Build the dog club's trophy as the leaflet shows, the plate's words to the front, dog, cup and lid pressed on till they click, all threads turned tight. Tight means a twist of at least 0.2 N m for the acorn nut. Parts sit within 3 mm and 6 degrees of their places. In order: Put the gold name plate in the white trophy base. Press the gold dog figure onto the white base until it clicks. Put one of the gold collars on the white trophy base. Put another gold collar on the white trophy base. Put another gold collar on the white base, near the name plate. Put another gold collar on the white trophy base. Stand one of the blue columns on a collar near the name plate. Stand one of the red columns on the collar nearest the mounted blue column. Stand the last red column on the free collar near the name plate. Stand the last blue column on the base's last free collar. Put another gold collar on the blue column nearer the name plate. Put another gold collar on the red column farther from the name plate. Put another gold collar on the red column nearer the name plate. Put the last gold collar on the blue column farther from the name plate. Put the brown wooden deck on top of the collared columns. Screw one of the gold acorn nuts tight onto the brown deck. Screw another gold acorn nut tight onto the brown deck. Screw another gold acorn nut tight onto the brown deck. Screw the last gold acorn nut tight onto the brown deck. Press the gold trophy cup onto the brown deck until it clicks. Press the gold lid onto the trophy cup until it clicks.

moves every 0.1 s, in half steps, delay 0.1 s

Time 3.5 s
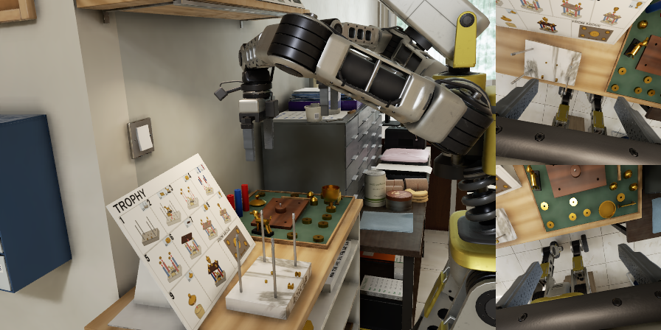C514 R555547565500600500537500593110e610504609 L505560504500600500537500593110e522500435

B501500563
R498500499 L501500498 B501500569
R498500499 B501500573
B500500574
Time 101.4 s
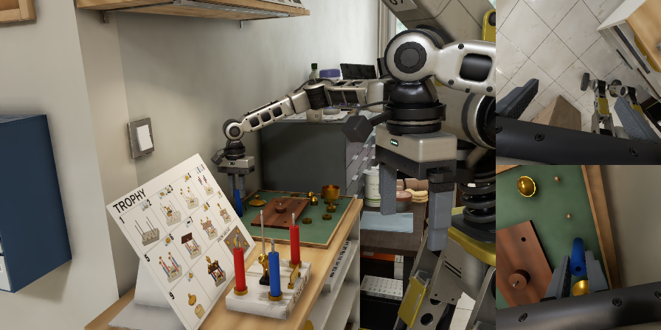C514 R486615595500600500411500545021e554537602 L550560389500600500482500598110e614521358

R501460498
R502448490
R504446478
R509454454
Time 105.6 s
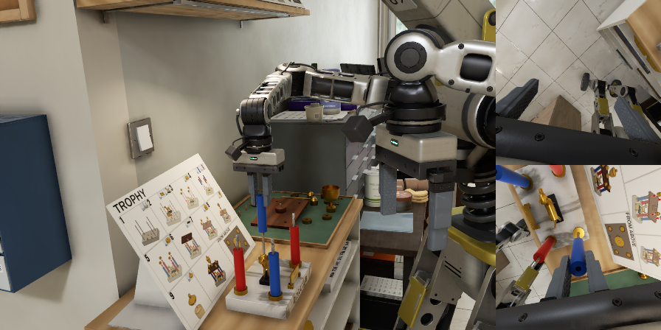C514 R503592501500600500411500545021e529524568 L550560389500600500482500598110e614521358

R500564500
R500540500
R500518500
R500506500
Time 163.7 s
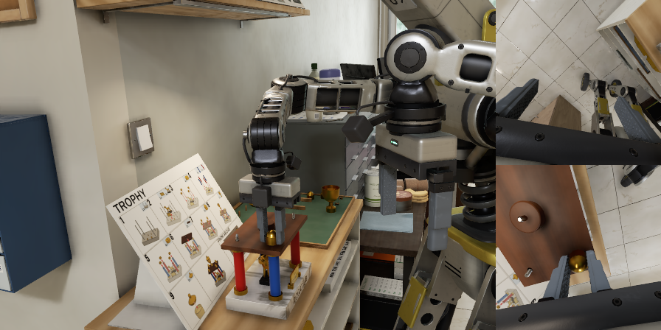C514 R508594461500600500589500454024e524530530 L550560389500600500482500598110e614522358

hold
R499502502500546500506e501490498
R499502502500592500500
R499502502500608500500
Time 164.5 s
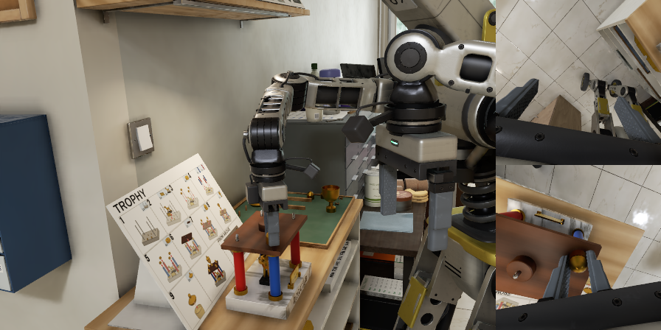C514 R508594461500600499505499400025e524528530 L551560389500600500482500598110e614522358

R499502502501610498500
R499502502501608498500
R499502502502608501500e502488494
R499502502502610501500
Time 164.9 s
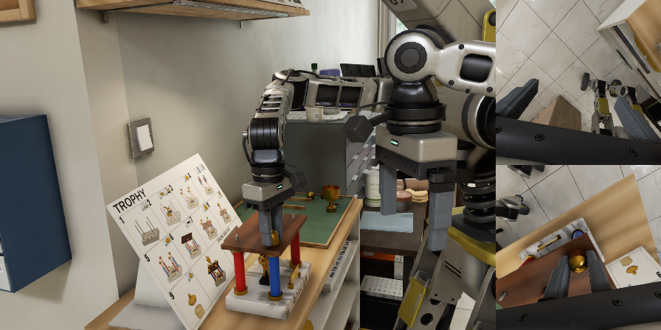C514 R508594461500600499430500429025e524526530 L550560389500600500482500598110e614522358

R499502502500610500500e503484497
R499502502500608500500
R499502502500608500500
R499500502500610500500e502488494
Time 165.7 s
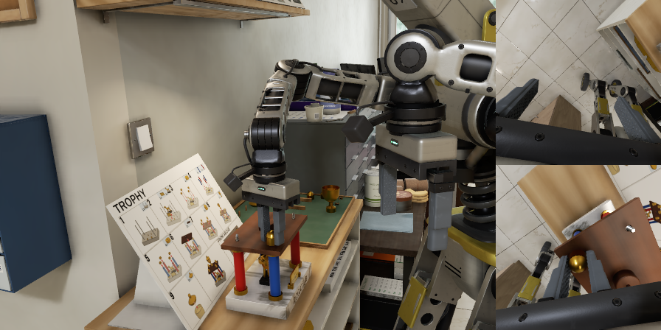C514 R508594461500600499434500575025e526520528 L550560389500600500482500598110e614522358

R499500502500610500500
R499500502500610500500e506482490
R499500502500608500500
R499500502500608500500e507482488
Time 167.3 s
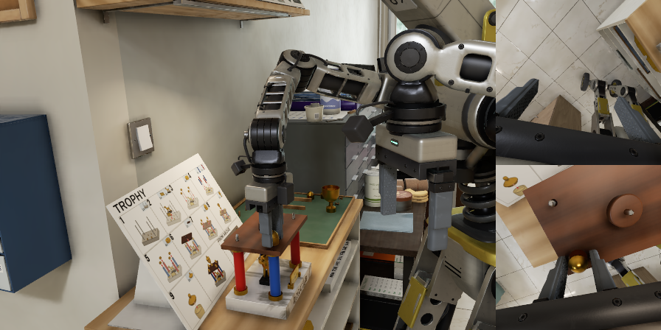C514 R508594461500600500543500590033e528515525 L550560389500600500482500598110e614522358

R500500500500390500500e495514507
R500500500500390500500
R500500500500390500500
R500500500500390500500e495514507
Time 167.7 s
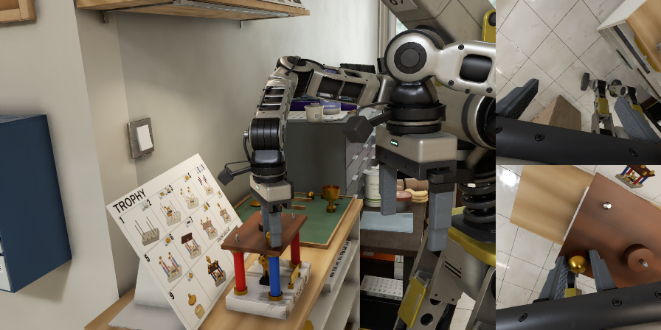C514 R508594461500600500462500592033e527518527 L550560389500600500482500598110e614522358

R500500500500390500500
R500500500500390500500e497512503
R500500500500390500500
R500500500500390500500
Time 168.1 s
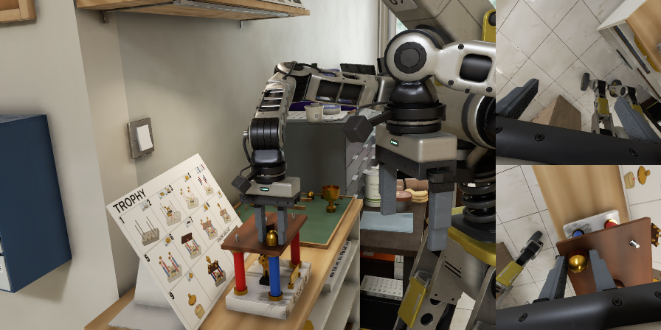C514 R508594461500600499406500534033e525521529 L550560389500600500482500598110e614522358

R500500500500390500500e497510501
R498500499500388500500
R500500500500388500500
R499502502500390500500e498508499
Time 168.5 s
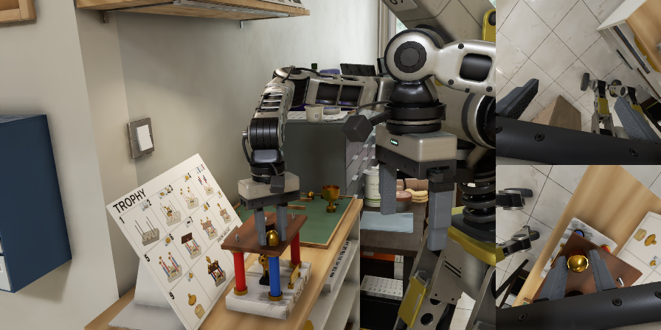C514 R508594461501600500412500453033e525524529 L550560389500600500482500598110e614522358

R500500500500390500500
R501498498499390502500
R500500500500390500500e499506502
R500500500500390500500
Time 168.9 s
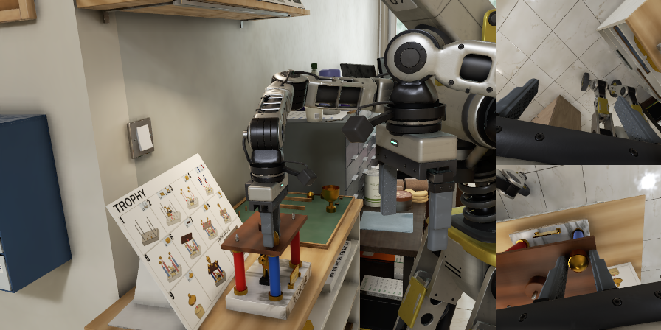C514 R507594461500600500475500403033e524527530 L550560389500600500482500598110e614522358

R501500498500390500500
R500500500500390500500e499506502
R500500500500388500500
R500500500500388500500
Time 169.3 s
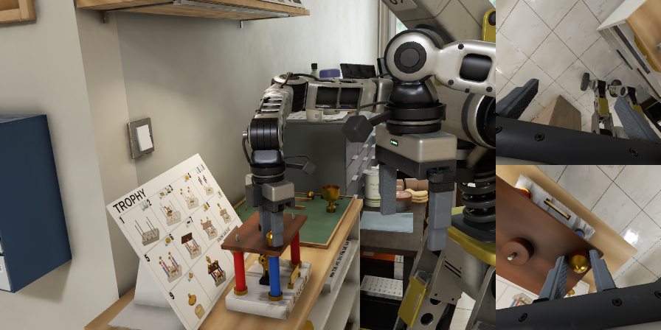C514 R507594461500600500555500416033e524528530 L550560389500600500482500598110e614522358

R500500500500398500500e499506497
R500500500500436500500
hold
hold
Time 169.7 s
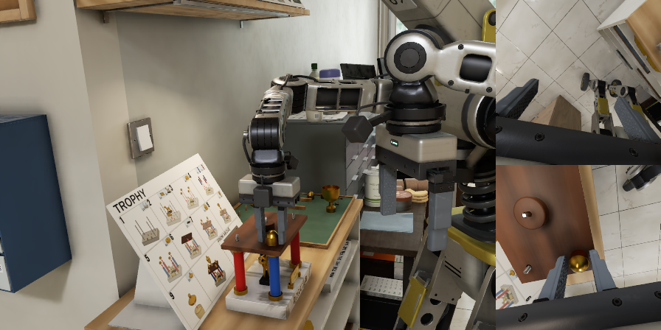C514 R508594461500600501593500462033e524529530 L550560389500600500482500598110e614522358

hold
R500500500500546500489
R500500500500592500500e501494498
R498500499500610500500
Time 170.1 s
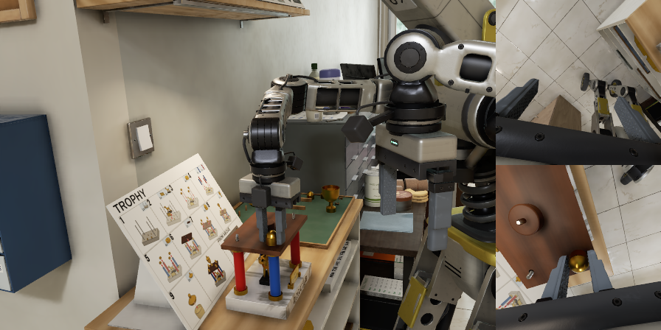C514 R508594461500600500581500442025e524530530 L550560389500600500482500598110e614522358

R498500499500610500500e502490501
R497500501500610500500
R497500501500612500495
R497500501499612502500e501488498
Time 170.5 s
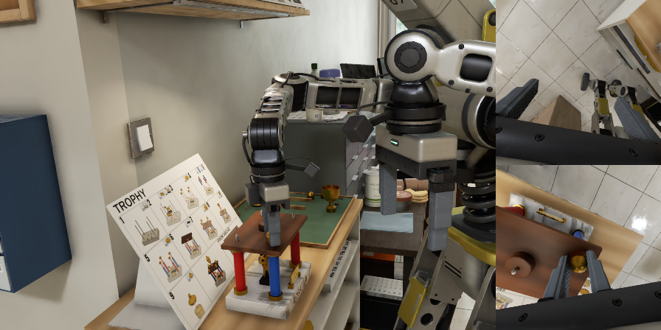C514 R508594461501600500522500403025e524528530 L551560389500600500482500598110e614522358

R497500501500610500500
R497500501500610500500
R497500501502612501500e503486497
R497500501502612501500
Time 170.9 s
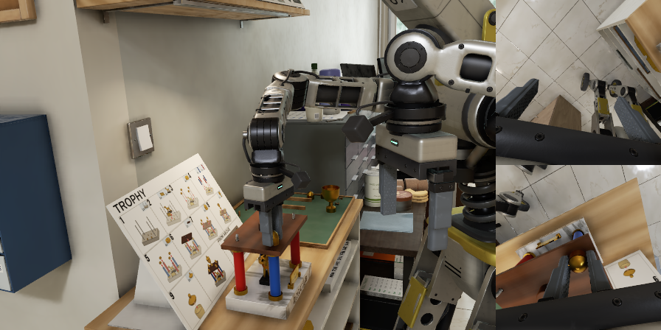C514 R508594461501600499434500425025e524526530 L550560389500600500482500598110e614522358

R499500502502610501500
R499500502500610500500e503486499
R499500502500610500500
R499500502502612501500
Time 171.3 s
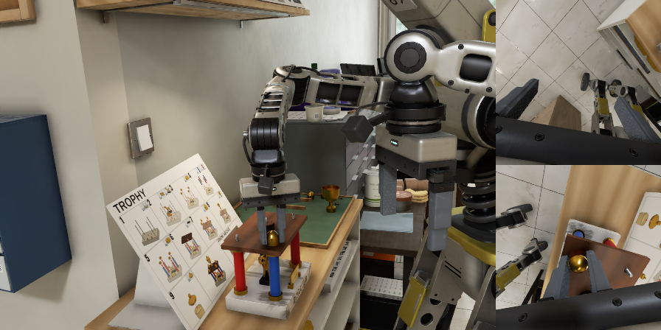C514 R508594461500600499400500498025e525524529 L550560389500600500482500598110e614522358

R499500502502612501500e504486495
R499500502500610500500
R499500502500610500500e505482493
R499500502500610500500
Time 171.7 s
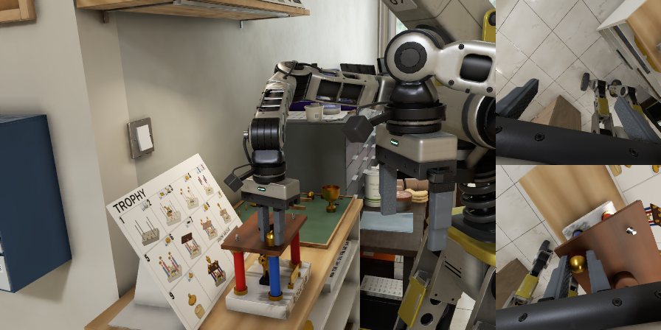C514 R508594461500600500431500573025e526521528 L550560389500600500482500598110e614522358

R499500502500610500500e505482493
R499500502500612500500
R499500502500612500500e506484491
R500500500500610500500
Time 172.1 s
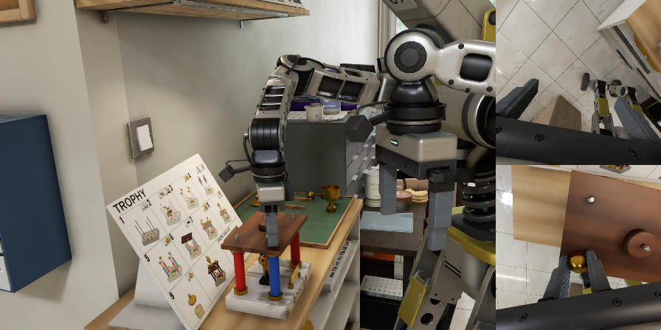C514 R508594461500600500508500600025e527517527 L550560389500600500482500598110e614521358

R500500500500610500500e509480488
R500500500500610500500
R500500500500610500500
R500500500500612500500e510480487
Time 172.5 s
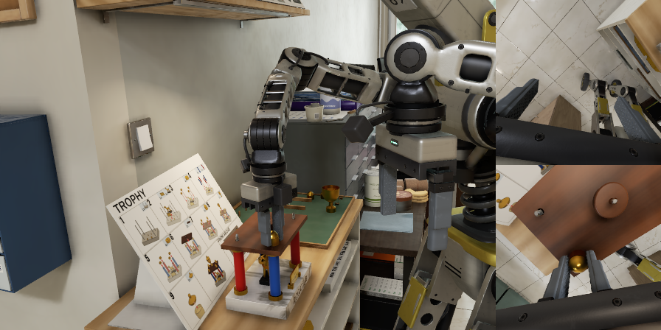C514 R508594461500600500579500561025e528514525 L550560389500600500482500598110e614522358

R500500500500596500510
R500500500500518500509
R500500500500436500500
R499502502500396500500e493514508
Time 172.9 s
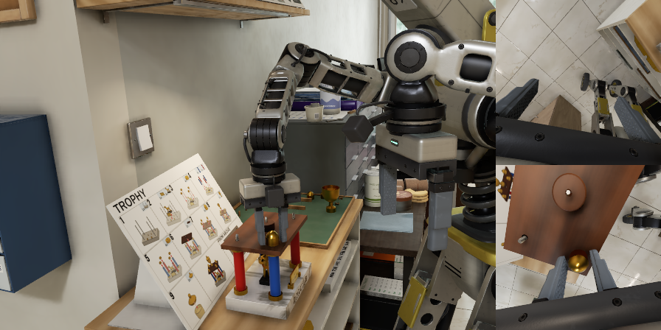C514 R508594461500600500596500529034e530511523 L550560389500600500482500598110e614522358

R500500500502388501500
R500500500502390501500
R500500500500390500500
R499500502500390500500e494514510
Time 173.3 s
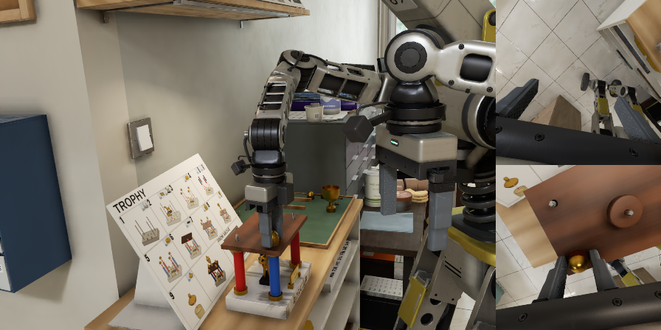C514 R507594461499600500543500590034e528515525 L550560389500600500482500598110e614522358

R500500500500390500500
R501500498501388498500
R500502500501390498500e496514505
R499500502500390500500
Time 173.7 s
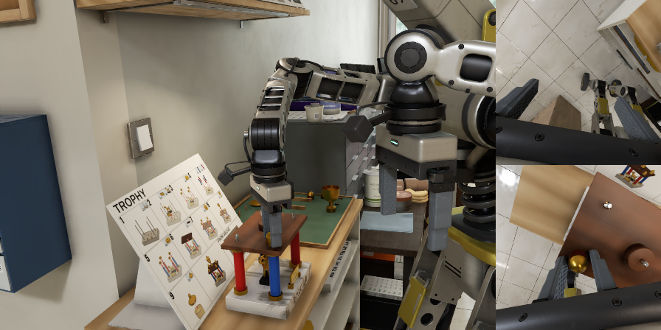C514 R508594461500600500462500592034e526519527 L550560389500600500482500598110e614522358

R500498500500390500500
R500500500500390500500e497512503
R500502500500390500500
R500500500500388500500
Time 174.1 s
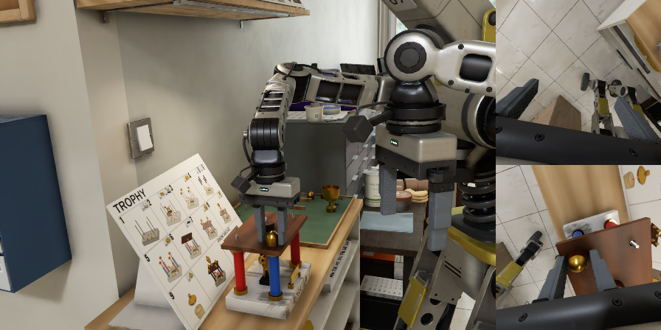C514 R507594461500600500406500534034e525522528 L550560389500600500482500598110e614522358

R500500500500388500500e499508504
R500500500500390500500
R500500500500390500500
R500500500500390500500e497512501
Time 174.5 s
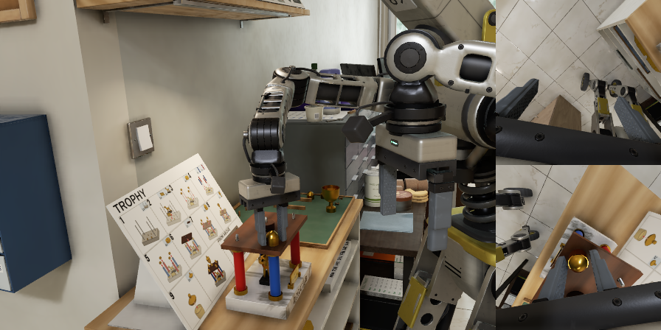C514 R508594461500600500412500453034e525524529 L550560389500600500482500598110e614522358

R498500499500390500500
R500500500500390500500e499506502
R500502500500390500500
R500500500500390500500
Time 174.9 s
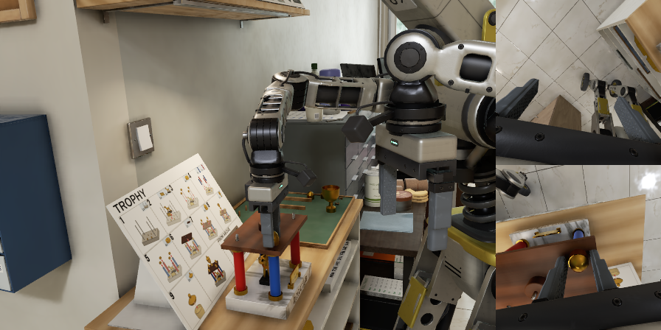C514 R507594461500600500475500403034e524527530 L550560389500600500482500598110e614522358

R500500500500390500500e499506502
R500500500500388500500
R501500498500388500500
R501500498500390500500e500504500
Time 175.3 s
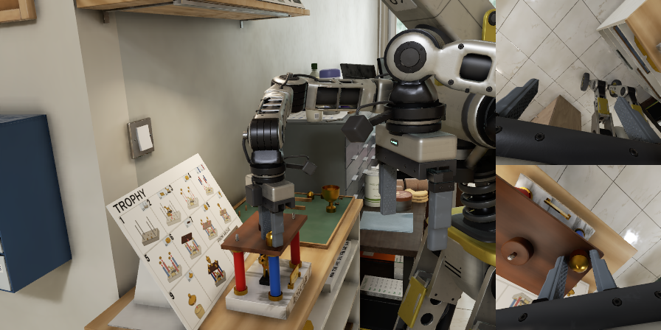C514 R508594461500600500556500417034e524529530 L550560389500600500482500598110e614522358

R500500500500398500500
R500500500500436500500
R500500500500478500500
hold
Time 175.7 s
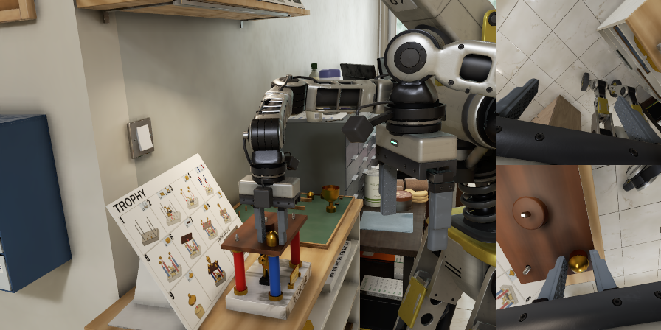C514 R507595461500600501593500462034e524530530 L550560389500600500482500598110e614522358

R500500500500500500500
hold
R500500500500508500488
R500500500500546500500
R497500501500588500500e501492498
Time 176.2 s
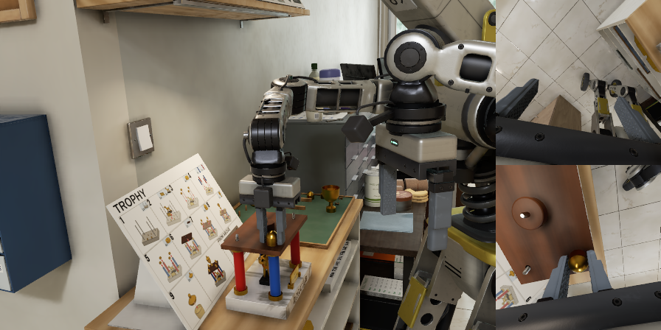C514 R508594461500600500590500456026e524530530 L550560389500600500482500598110e614522358

R497500501500608500500
R497500501500610500494e501490498
R497500501500610500500
R499500502500612500500
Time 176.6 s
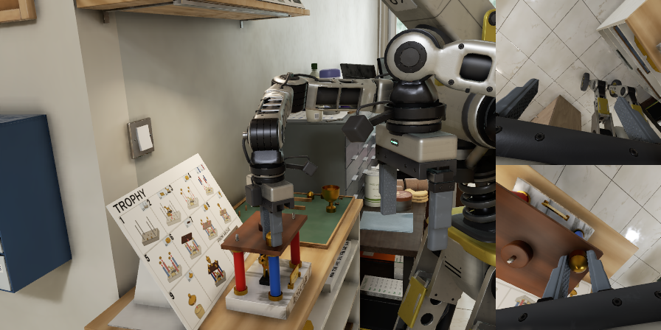C514 R508595461501600500532500405026e524529530 L550560389500600500482500598110e614522358

R499500502499612502500e501488503
R499500502502610501500
R499500502500610500500
R500500500500610500500e503488499
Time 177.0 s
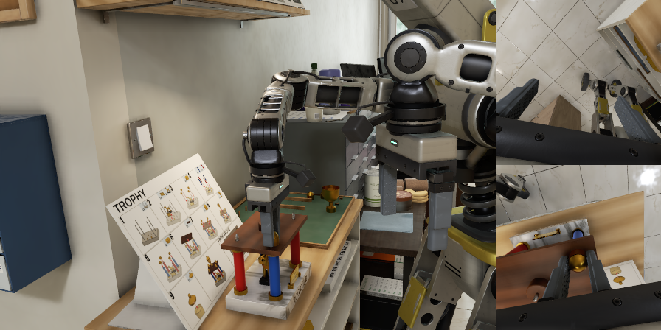C514 R507595461500600500451500413025e524527530 L550560389500600500482500598110e614522358

R500500500500610500500
R500500500500610500500e503484497
R500500500500612500500
R500500500500612500500
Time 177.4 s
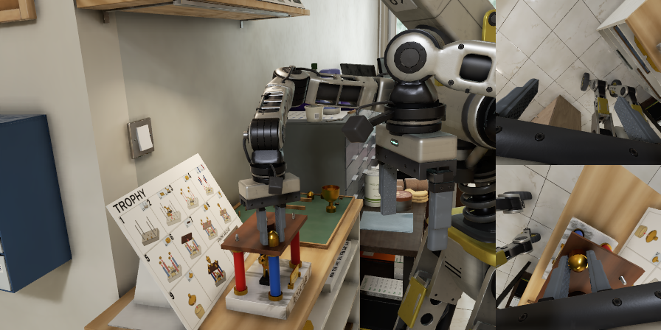C514 R508595461500600500403500477025e525524529 L550560389500600500482500598110e614522358

R500500500500610500500e502488494
R498500499500610500500
R498500499500610500500e504486495
R498500499500612500500
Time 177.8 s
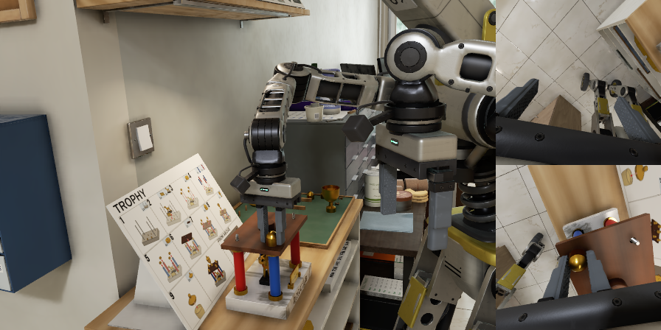C514 R508595461500600500418500557025e525522529 L551560389500600500482500598110e614522358

R498500499500612500500e505484493
R498500499500610500500
R497500501500610500500
R497500501500610500500e506484491
